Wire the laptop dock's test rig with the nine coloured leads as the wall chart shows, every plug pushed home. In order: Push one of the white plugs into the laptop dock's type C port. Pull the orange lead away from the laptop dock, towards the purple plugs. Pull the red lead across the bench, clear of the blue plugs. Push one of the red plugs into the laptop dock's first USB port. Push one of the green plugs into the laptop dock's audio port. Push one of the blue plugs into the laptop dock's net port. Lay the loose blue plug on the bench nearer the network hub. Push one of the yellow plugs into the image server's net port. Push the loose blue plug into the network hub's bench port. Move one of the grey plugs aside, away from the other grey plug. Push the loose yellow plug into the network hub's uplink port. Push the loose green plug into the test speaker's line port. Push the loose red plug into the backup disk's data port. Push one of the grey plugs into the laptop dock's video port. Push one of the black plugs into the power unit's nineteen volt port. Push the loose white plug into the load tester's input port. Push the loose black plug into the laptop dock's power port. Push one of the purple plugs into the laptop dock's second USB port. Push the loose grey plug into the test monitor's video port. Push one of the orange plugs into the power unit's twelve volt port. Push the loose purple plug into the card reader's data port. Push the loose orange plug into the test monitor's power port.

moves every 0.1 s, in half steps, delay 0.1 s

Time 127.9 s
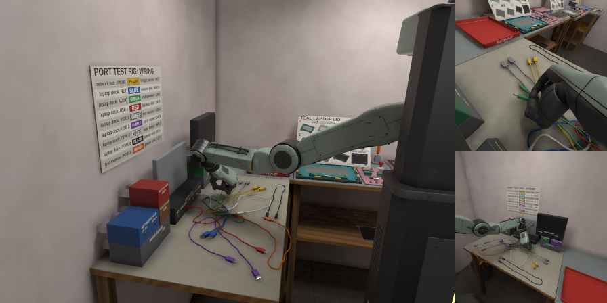C515 R497628553481590540598515514000t522547628i525566630m508554576r487551567e551567477

R500494500
hold
hold
R500496496500498500500
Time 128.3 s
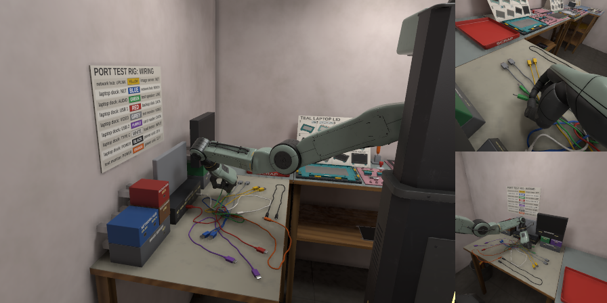C515 R497628553481590540598515514000t522547628i525566630m508554576r487551567e551567477

R497490488500496500500
R495486476500486500500
R494486464502478501500
R494486460502476501500
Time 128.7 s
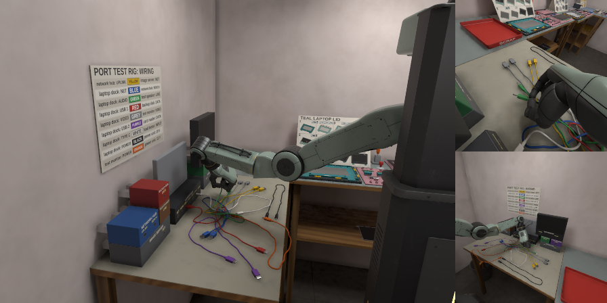C515 R495625546476589538595515526000t522547628i525566630m508554576r487551567e555576472

R491486455503470499500
R490488448503464499500
R489492441502460501500
R484494432501454503500
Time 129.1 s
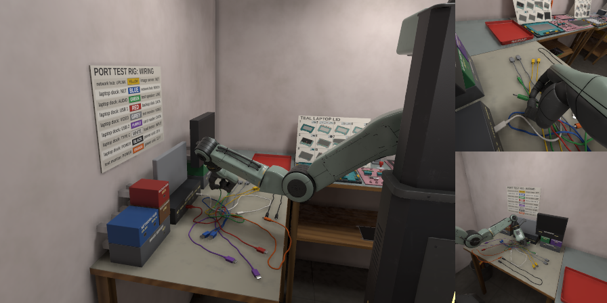C515 R493622536467589532586515548000t522547628i525566630m508554576r487551567e562588463

R483496425502448501500
R480502421504448502500
R477508422503448503500
R472516424501448503500
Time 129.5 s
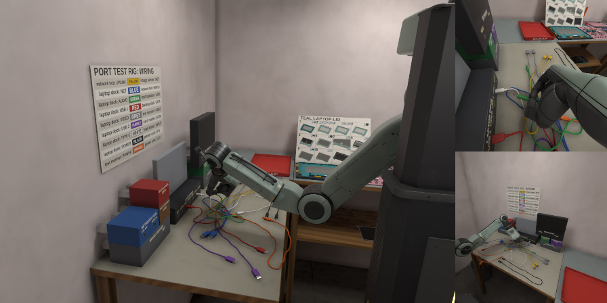C515 R487623516455588516557514581000t522547628i525566630m508554576r487551567e572600453

R470524428501450503500
R466532437500454504500
R462536446500458504500
R466530468499472502500
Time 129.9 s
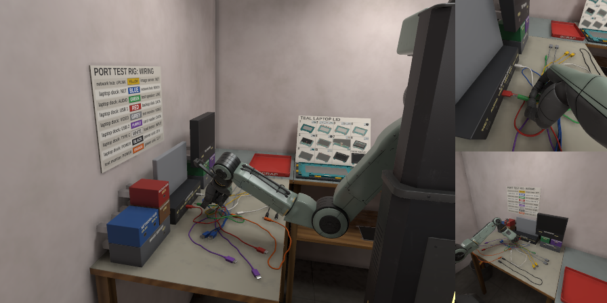C515 R480629504451587502529514595000t522547628i525566630m508554576r487551567e580605447

R473520486499486502500
R480510496499494502500
R489504500
R496500500
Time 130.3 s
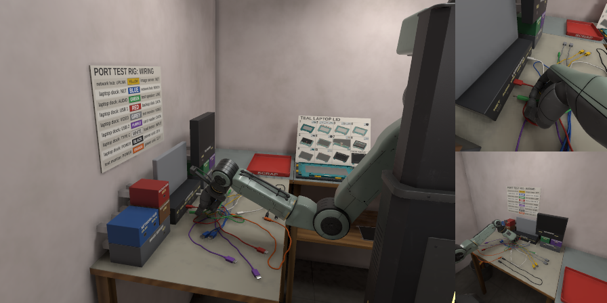C515 R475631502451587498523515596000t522547628i525566630m508554576r487551567e579605447

hold
hold
R495502502501504507500
R490504502501508512500
R488504501502506510500
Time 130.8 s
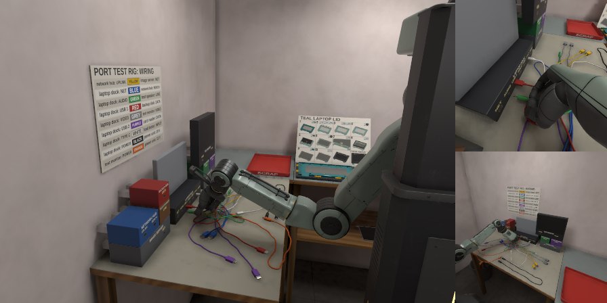C515 R474632502448585500524515596000t522547628i525566630m508554576r487551567e579605447

R488502503501504507500
R488502503
R488500503
R490500502
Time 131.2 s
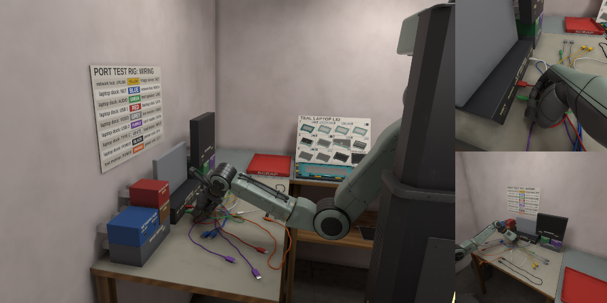C515 R471632503444583502526515595000t522547628i525566630m508554576r487551567e578605447

hold
hold
R488496501t502510495i502489494r500501500
R479494502499502497500t503517490i504483489m500500501r500501501
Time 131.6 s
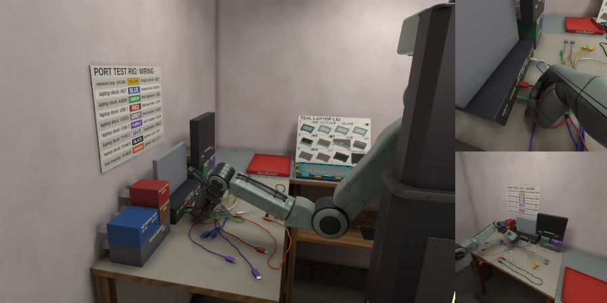C515 R471632503444583502526515595000t522547627i525566630m508554576r487551567e577604447

R478496501t504521487i505479486
R479498502m499500500
R479498504m500500499r500500499
R481500503t505521487i505478485
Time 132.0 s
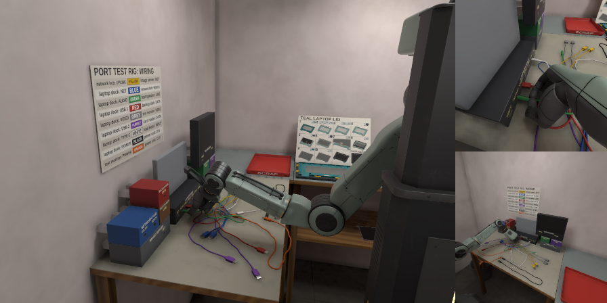C515 R468632503445584502528516595000t521547627i525566631m508554577r487552568e574602448

hold
hold
hold
hold
hold
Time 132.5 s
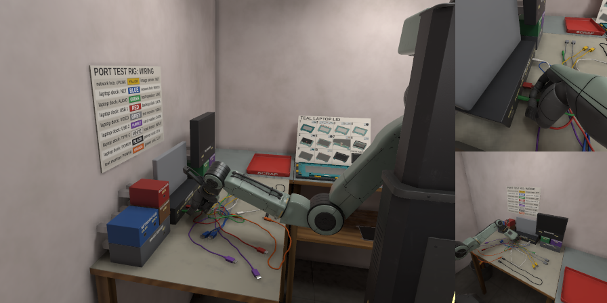C515 R468632503445584502528516595000t521547627i525566631m508554576r487552567e574602448

hold
hold
hold
hold
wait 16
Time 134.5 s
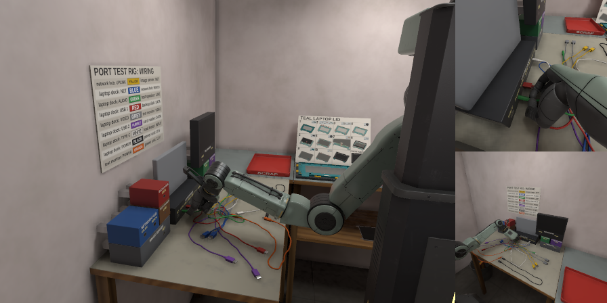C515 R468632503445584502528516595000t521547627i525566631m508554576r487552567e574602448

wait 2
R493498501t505520488i505479486
R500500500t503512493i503487491m500499504r500499504
R502500501500500500500t501498499i500501497m500499507r500499507
Rt501490502i499509500m500498510r500497510
